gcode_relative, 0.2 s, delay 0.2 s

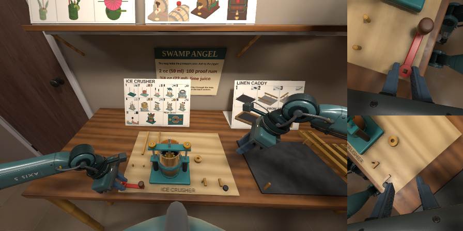R 416 -243 184, 17 30 -94, 86 -51 0, 40. L 341 212 27, 4 -34 -94, -99 -11 0, 21. Base. Camera 116 2 551, 80 2 -61, 2 -100 0

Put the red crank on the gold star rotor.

T2 G91 G1 X0.0 Y0.1 Z16.9 A0.0 B0.0 C0.0 S0.5
